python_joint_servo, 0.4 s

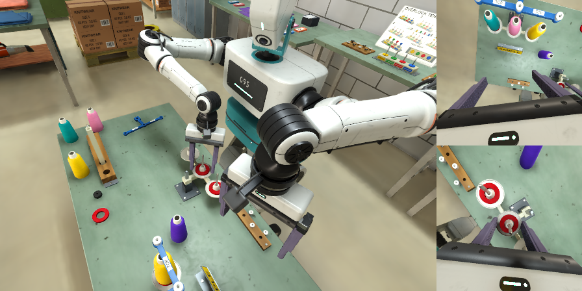R joints 102 10 -104 119 -96 69 60, 324 41 828, 15 14 -98, 77 -64 3, 67. L joints -14 132 20 95 -49 88 -143, 409 390 1048, 0 0 -100, 34 -94 0, 128. Torso joints 275. Base. Camera 610 525 1499, -42 -58 -70, -84 53 6
right.servo_j([1.789, 0.176, -1.811, 2.085, -1.670, 1.210, 1.049])
right.gripper.move(0.067)
left.servo_j([-0.237, 2.306, 0.356, 1.663, -0.860, 1.541, -2.488])
left.gripper.move(0.128)
torso.move(0.275)
base.move(0.000, 0.000, 0.000)

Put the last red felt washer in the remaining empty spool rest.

right.servo_j([1.814, 0.189, -1.776, 2.090, -1.630, 1.229, 1.040])
right.gripper.move(0.068)
left.servo_j([-0.236, 2.306, 0.356, 1.664, -0.860, 1.541, -2.487])
